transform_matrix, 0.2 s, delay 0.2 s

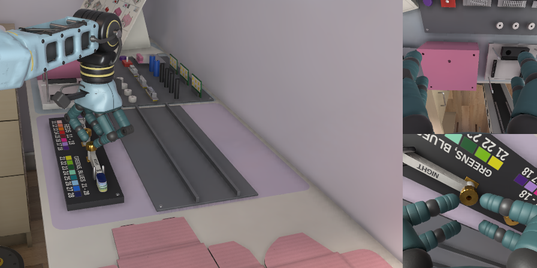R 382 -277 814, 0 -1 -100, -50 87 0, 20, tips 19 -18 109, 19 18 109, -19 18 109, -19 -18 109. L 498 246 1023, 0 0 -100, 0 -100 0, 112, tips 19 66 131, 19 -66 131, -19 -66 131, -19 66 131. Base. Camera 243 -1046 1216, 38 82 -43, 92 -38 8
right matrix: -0.868 -0.496 -0.002 0.382 -0.496 0.868 -0.006 -0.277 0.005 -0.004 -1.000 0.814; gripper: 0.020; thumb: 0.019 -0.018 0.109; index: 0.019 0.018 0.109; middle: -0.019 0.018 0.109; ring: -0.019 -0.018 0.109
left matrix: 1.000 0.000 -0.002 0.498 0.000 -1.000 0.000 0.246 -0.002 0.000 -1.000 1.023; gripper: 0.112; thumb: 0.019 0.066 0.131; index: 0.019 -0.066 0.131; middle: -0.019 -0.066 0.131; ring: -0.019 0.066 0.131
base: 0.000 0.000 0.000

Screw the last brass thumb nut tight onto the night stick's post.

right matrix: 0.037 -0.999 0.003 0.366 -0.999 -0.037 -0.004 -0.268 0.004 -0.003 -1.000 0.815; thumb: 0.019 -0.019 0.108; index: 0.019 0.018 0.108; ring: -0.019 -0.019 0.109
left matrix: 1.000 0.000 -0.002 0.498 0.000 -1.000 -0.001 0.247 -0.002 0.001 -1.000 1.023
